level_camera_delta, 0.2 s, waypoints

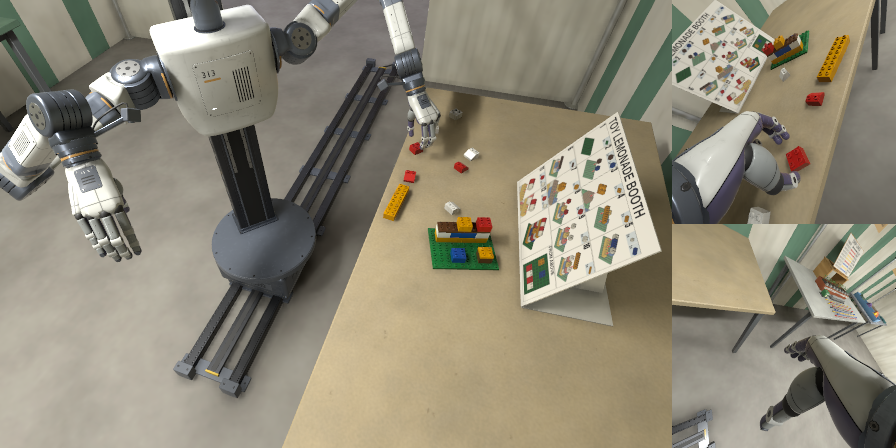R -409 565 484, 0 100 0, 44 0 -90, 96, tips 15 -12 123, 21 106 124, 4 106 125, -13 107 122, -28 104 102. L 229 789 1017, 0 100 0, -48 0 88, 52, tips 15 -13 124, 24 -80 126, 7 -80 126, -10 -40 66, -21 -39 59. Base. Camera 838, -3 76 65, 100 3 0

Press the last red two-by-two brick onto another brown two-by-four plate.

R500500500 L500520500500500500489t500494500i500505500m500506500r500500499l499500500 B500500500
